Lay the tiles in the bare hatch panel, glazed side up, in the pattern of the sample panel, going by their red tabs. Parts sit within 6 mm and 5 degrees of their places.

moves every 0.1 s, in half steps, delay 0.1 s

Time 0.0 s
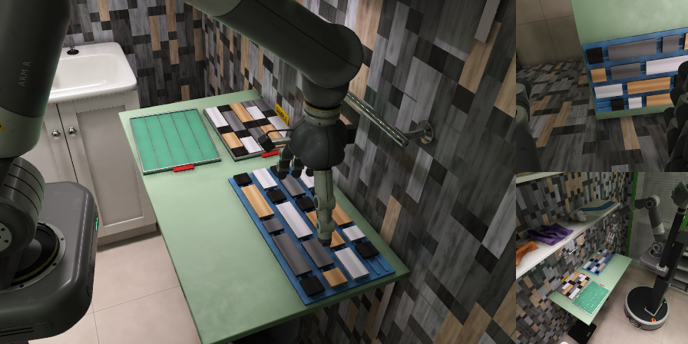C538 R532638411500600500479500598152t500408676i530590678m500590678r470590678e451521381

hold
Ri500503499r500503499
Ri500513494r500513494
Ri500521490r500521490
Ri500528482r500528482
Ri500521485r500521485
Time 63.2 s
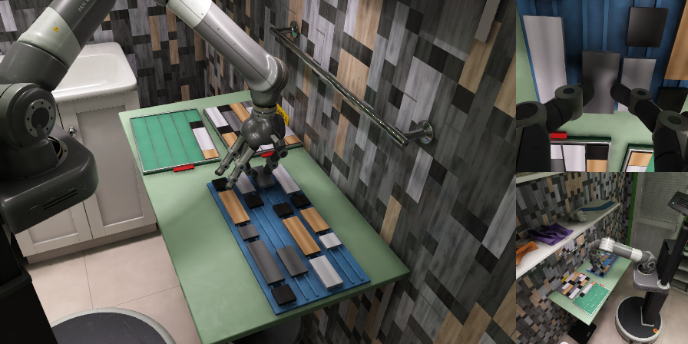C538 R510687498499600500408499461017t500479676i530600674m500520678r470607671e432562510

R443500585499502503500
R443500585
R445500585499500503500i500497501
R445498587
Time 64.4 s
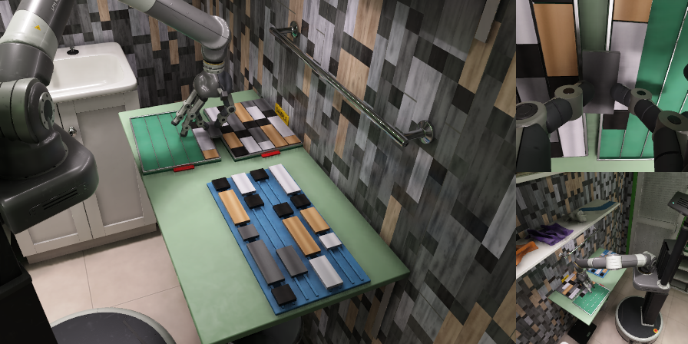C538 R472687555494600498407494465017t500479676i530595676m500520678r470607671e397570524

R445502585499500503500
R446504584501500502500
R451504574501502502500e479534513
R460506562501502502500e475544515
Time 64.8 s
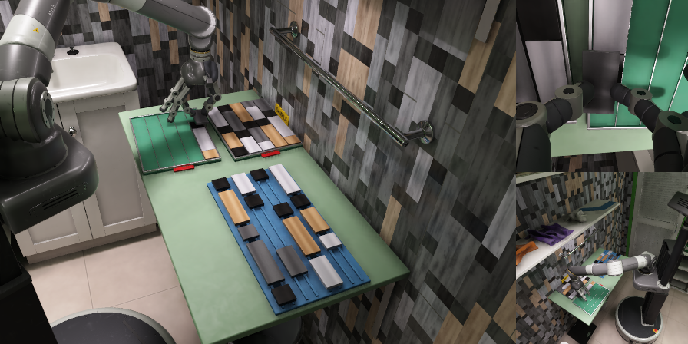C538 R460688574493600497406492466017t500479676i530595676m500520678r470607671e391576526

R473506543e482534510
R482506527e494520506
R494500513503500501500e499508503
hold
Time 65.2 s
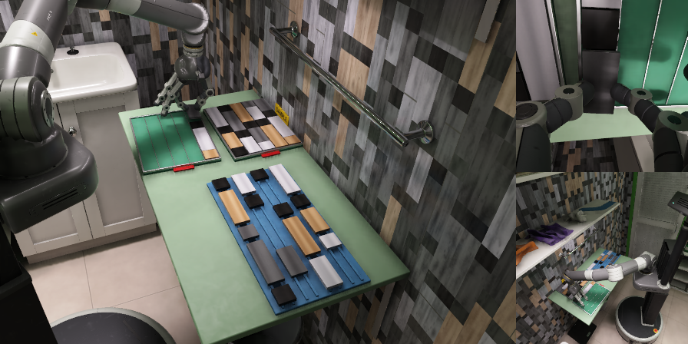C538 R455689583492600496406491467017t500479676i530595676m500520678r470607671e387583529

hold
R499500498
R499502498
R498510501501500502500
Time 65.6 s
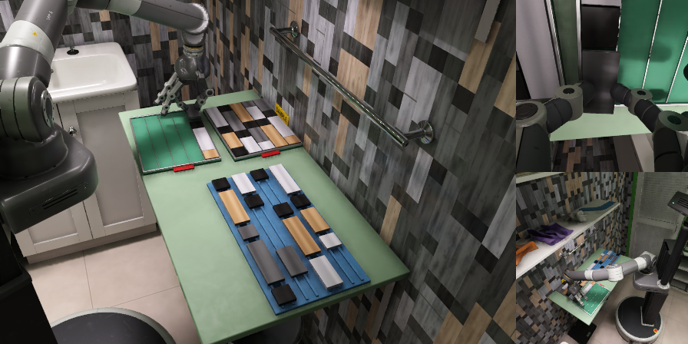C538 R455689583492600497406491467017t500479676i530595676m500520678r470607671e387584529

R498518501
R499516498503500501500
R501508496
R501504496
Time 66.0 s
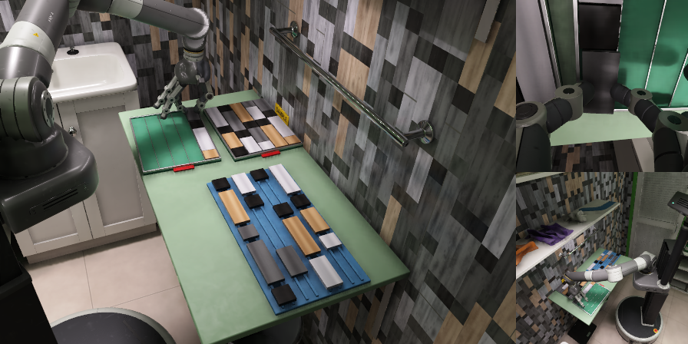C538 R454692583491600498406491467017t500479676i530595676m500520678r470607671e388585529

R501508497
R503506501
R504502501499500498500
R502504499501500491500
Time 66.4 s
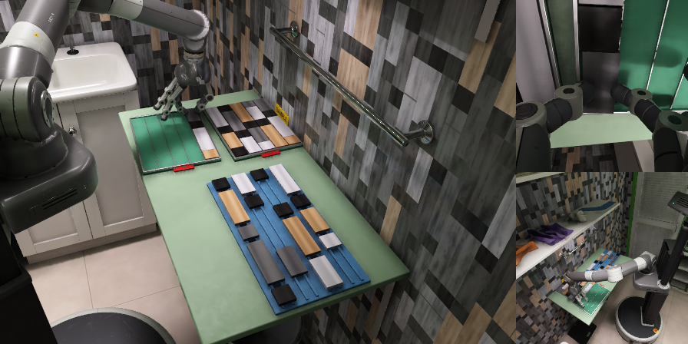C538 R454693582491600498406491467017t500480676i530595676m500520678r470607671e388585529

R497506497506500485500r500501499
R495506498504500488500t500508497i500507496m500487495r500505496
Rt500501499i500520489m500496498r500506496
Rt500496500i500522487m500503500r500516488
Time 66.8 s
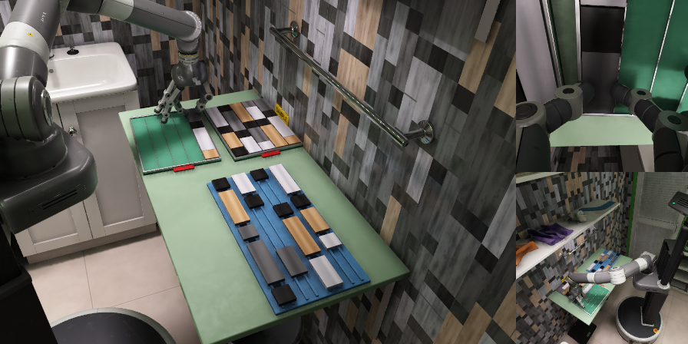C538 R454694582499600501406499466017t500479676i530598675m500520678r470606672e382585529

R499502498500500500500t500495500m500504500r500514489
Ri500514489r500509493
R500502500t500495501r500505496
Rt500495501r500505496
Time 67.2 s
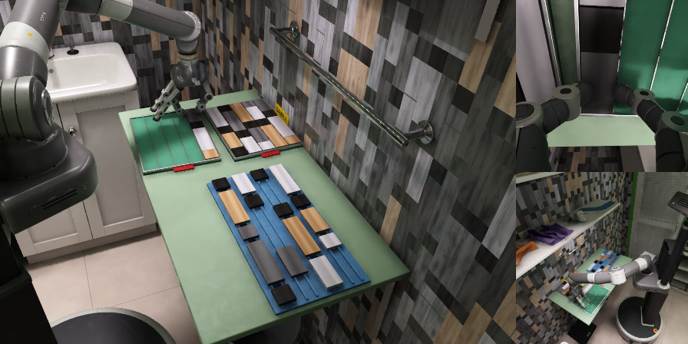C538 R454694582499600501406499466023t500476675i530620661m500523678r470617664e381585528

R500494500r500505496
R501486497r500505496
R508476487t500499501
R516472473t500501500
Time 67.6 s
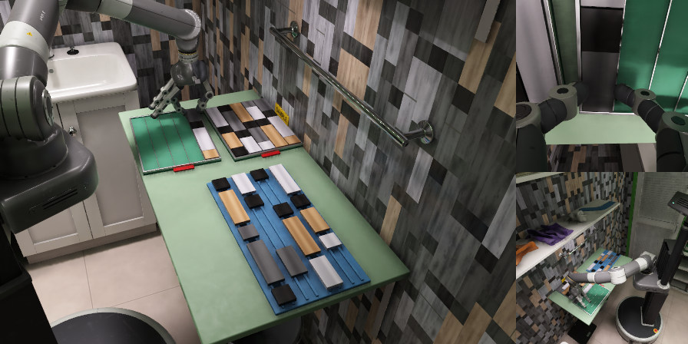C538 R454692582499600501406499466027t500473676i530624657m500523678r470623659e381584528

R527476457t500502500
R536484439500498500500
R544492426
R549498415
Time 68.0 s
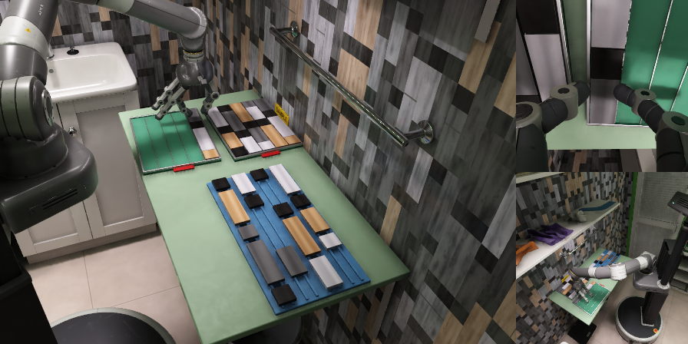C538 R461687571499600501406500466026t500474676i530624657m500523678r470625657e383578526

R550500413
R550500413497498499500
R553500414
R552500412
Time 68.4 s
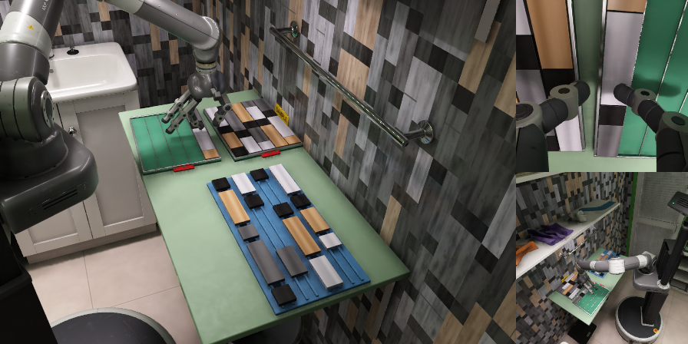C538 R472687551499600501406500465026t500474676i530624657m500523678r470625657e389572524

R550500413500500500500
R550500413
R553498414500498500500
R552500412
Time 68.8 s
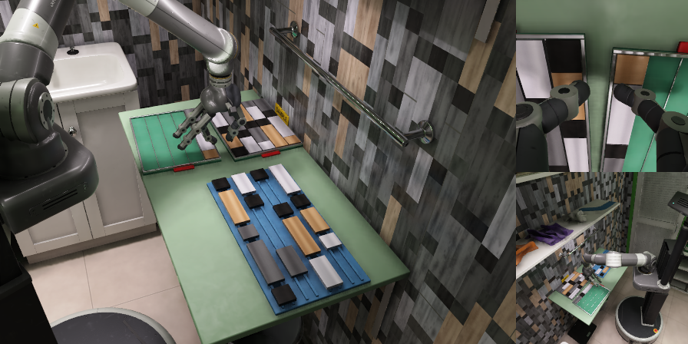C538 R484687532499600501407500464026t500474676i530624657m500523678r470625657e399567522

R552500412
R550500413497500499500
R551500415
R552500412
